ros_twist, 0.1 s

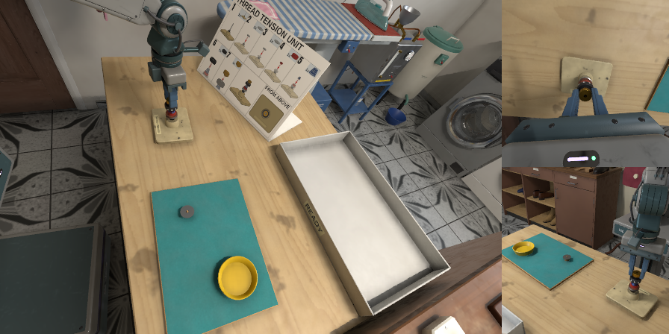R 583 270 114, 1 0 -100, 29 -96 0, 23. Camera 562 -274 598, 32 49 -81, 94 -24 23

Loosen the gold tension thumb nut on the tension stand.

twist: {linear: {x: 0.000, y: 0.000, z: 0.000}, angular: {x: -0.01, y: 0.01, z: 2.19}}
gripper: {position: 0.013}
